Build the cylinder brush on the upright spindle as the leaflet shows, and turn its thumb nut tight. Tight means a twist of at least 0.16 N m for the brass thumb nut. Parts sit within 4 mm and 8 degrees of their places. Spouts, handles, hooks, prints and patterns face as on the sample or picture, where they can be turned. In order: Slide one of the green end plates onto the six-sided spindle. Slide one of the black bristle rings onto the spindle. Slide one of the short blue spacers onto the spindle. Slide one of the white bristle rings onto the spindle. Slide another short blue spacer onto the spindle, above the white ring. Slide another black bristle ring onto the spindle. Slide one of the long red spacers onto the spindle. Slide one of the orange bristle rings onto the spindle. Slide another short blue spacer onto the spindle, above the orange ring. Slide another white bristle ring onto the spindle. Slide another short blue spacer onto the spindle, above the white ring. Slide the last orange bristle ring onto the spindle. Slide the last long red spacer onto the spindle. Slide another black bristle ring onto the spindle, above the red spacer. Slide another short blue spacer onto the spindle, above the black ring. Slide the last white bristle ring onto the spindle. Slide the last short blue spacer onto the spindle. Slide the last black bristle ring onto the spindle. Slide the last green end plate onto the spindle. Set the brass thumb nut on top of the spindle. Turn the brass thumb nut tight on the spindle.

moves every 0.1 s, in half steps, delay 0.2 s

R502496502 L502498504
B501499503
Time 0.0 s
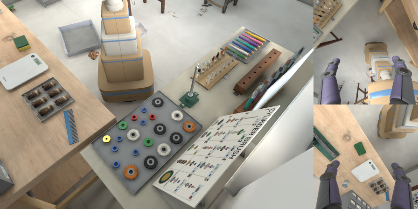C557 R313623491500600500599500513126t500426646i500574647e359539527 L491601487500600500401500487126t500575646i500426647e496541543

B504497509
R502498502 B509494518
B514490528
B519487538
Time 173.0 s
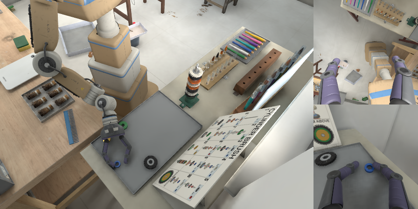C557 R462695314526541412404500472032t500475647i500524646e398635386 L545581510500600500463500407126t500575646i500426647e497520541

hold
hold
hold
hold
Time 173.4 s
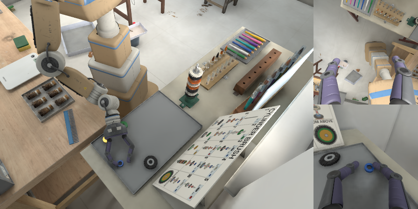C557 R464695315526541412404500472032t500475647i500524647e399636387 L545581510500600500463500407126t500575646i500426647e497520541

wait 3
Ri500500499
hold
hold
Ri500501500
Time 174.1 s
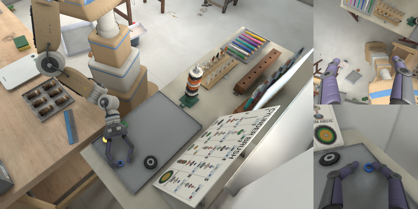C557 R464695315526541412404500472031t500475647i500523646e399636387 L545581510500600500463500407126t500575646i500426647e497520541

R496496502
R490496500
R488496499e494504506
R492500502e499508512
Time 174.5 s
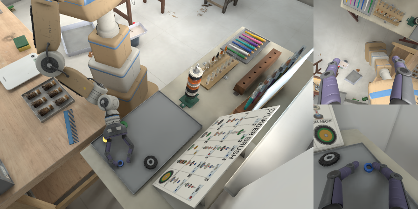C557 R463695314526541412404500472032t500475647i500524646e398635387 L545581510500600500463500407126t500575646i500426647e497520542

R498502502e505510512
R500506502
R500506502
hold
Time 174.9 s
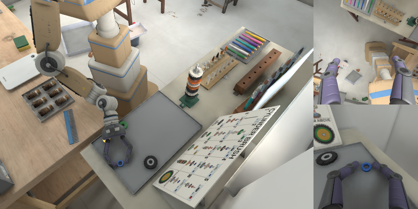C557 R462697314526541412404500472032t500475647i500524646e398637389 L545581510500600500463500407126t500575646i500426647e497520542

R498500502
R498500502500500502500t500500499
Rt500506499i500496500
Rt500506500
Rt500505500
Rt500505500i500495500
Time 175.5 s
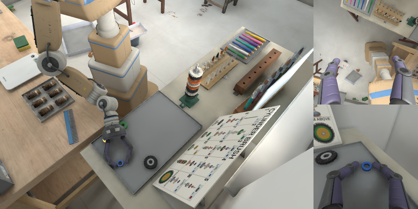C557 R462697314526540412404500472030t500477646i500523646e399637389 L545581510500600500463500407126t500575646i500426647e497520541

Rt500506499i500496500
Ri500496500
Rt500504499i500498499
Rt500506497i500493497
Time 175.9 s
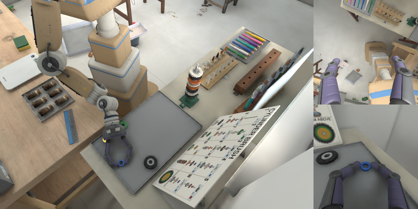C557 R462697314526540412404501472023t500479647i500519647e399637389 L545581510500600500463500407126t500575646i500426647e497520541

Rt500510496i500488495
Ri500488496
hold
hold
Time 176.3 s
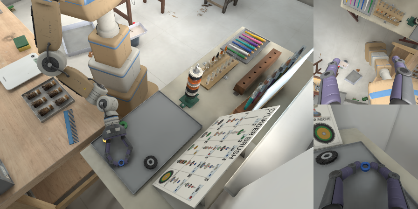C557 R462697314526540412404500472021t500480646i500518646e399637389 L545581510500600500463500407126t500575646i500426647e497520541

R496494502
R496484502
R500462502
R506444508500498500500t500506498i500492498
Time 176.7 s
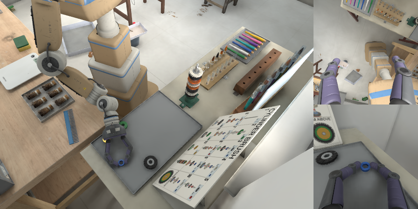C557 R462697314526541412404500472021t500481646i500518646e398637389 L545581510500600500463500407126t500575646i500426647e497520541

R527434527500492500500t500504499i500496499
R548434548500484500500i500495498e493482482
R561438561498480500500t500505499i500493498e503488484
R567438565498480500500t500506498i500491497e513492489
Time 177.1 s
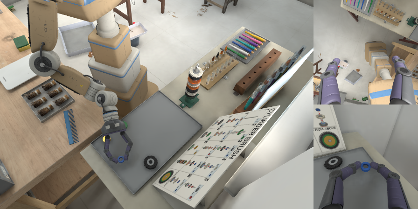C557 R466686318529541414405500468022t500481646i500519646e394633385 L545581510500600500463500407126t500575646i500426647e497520542

R569440567500480500500t500507498i500490497e518498493
R571438567500478498500t500508497i500488496e522500495
R569440567498478498500t500509497i500487495e526504497
R567440567498480500500t500507497i500489496e532504499
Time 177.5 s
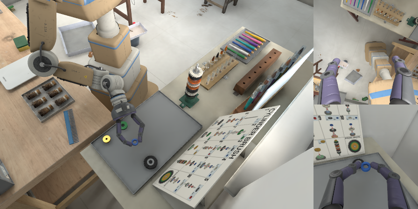C557 R480674331541541419411500455021t500481646i500519646e397632383 L545581510500600500463500407126t500575646i500426647e497520542

R567440569500480500500t500506498i500491497
R567438571500478500500t500505499i500492498
R567436571500478500500t500503499i500495498
R565436571500480498500e552506506
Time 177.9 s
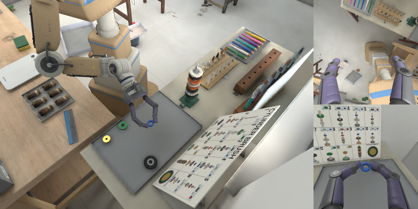C557 R495662345553541426418500442021t500481646i500518646e404633384 L545581510500600500463500407126t500575646i500426647e497520542

R561436571500480498500e558504507
R559436573498480500500e560504511
R559436573498480500500e567502517
R559436575500480500500e573498519
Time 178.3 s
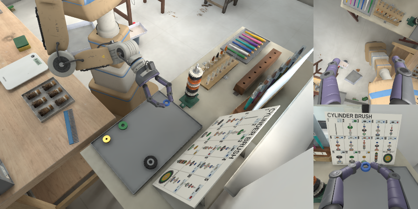C557 R509650359563541434428500431022t500480646i500519646e415634386 L545581510500600500463500407126t500575646i500426647e497520542

R559440577500480500500e573494519
R559444577500478500500e569492523
R557460577500478500500e551498524
R555474575500478500500
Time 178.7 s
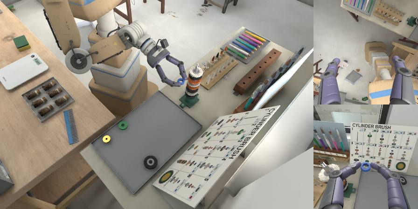C557 R522638374572541444439500421022t500480646i500519646e430633390 L545581510500600500463500407126t500575646i500426647e497520542

R549490568500480498500
R539500556500482498500t500505499i500492498
R520504535t500506498i500491497
Rt500507498i500490497
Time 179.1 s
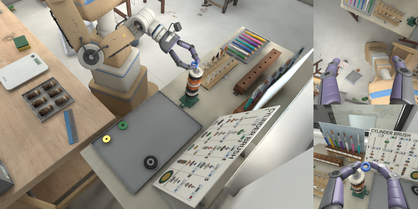C557 R533634388579541455451500413022t500480646i500519646e435636396 L545581510500600500463500407126t500575646i500426647e497520542

Rt500506498i500491497
R496496504500498500500t500503499i500495499
R496496504
hold
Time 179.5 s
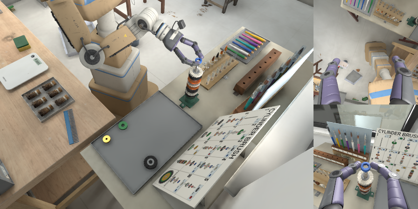C557 R535635391581541457453500411021t500481646i500518646e434636397 L545581510500600500463500407126t500575646i500426647e497520542

R498498502i500494498
R498506502500504500500
R500514502500506500500
R500518502
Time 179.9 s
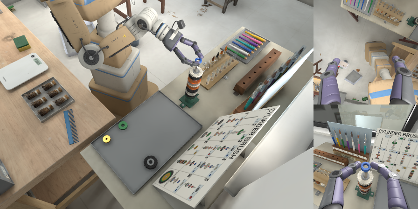C557 R535635391581541458454500411022t500480646i500519646e434637397 L545581510500600500463500407126t500575646i500426647e497520542

R498520502
R496520502
R496522504e490506504
R498522504
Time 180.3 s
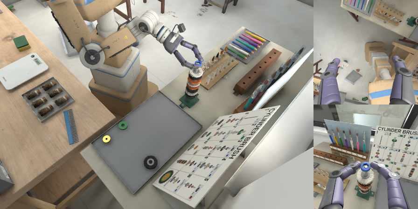C557 R536639391580541456452500412022t500480646i500519646e433638399 L545581510500600500463500407126t500575646i500426647e497520542

R498520502
R498520502
R498518502i500496499
Rt500501500i500498500
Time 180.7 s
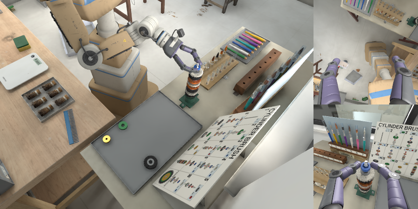C557 R536645391580541456452500412022t500480646i500519646e431639400 L545581510500600500463500407126t500575646i500426647e497520542

R498500504t500499500i500501500
Rt500497500i500503500
Rt500496500i500504500
hold
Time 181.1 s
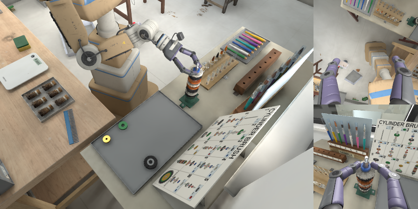C557 R536647391580541456452500412024t500479646i500520647e430640400 L545581510500600500463500407126t500575646i500426647e497520542

Rt500498500
Rt500499500
Rt500499500i500501500
hold
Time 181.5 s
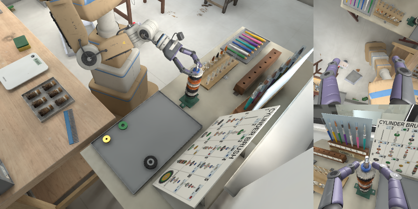C557 R536647391580541456452500412032t500475646i500524647e430640400 L545581510500600500463500407126t500575646i500426647e497520542

Ri500501500
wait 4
R496498500
hold
hold
hold
R477492513t500489500i500512500
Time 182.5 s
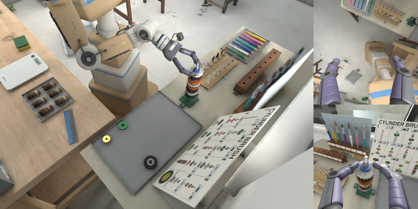C557 R535647391580541456452500412033t500475646i500524647e429640400 L545581510500600500463500407126t500575646i500426647e497520542

R457488524t500487500i500513500
R435488525500502500500
R425494513500504500500
R431512475500506500500e448508490
